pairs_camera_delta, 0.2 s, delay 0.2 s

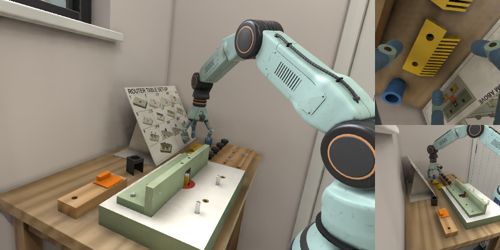R 34 62 992, -11 97 23, -92 -18 34, 93, tips 0 -55 146, 47 27 146, -47 28 146. Base. Camera 312, 10 -97 -23

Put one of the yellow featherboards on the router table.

position x=-4 y=+30 z=+9 grip=+1 thumb thumb_x=+0 thumb_y=+0 thumb_z=+0 index index_x=+0 index_y=+0 index_z=+0 middle middle_x=+0 middle_y=+0 middle_z=+0
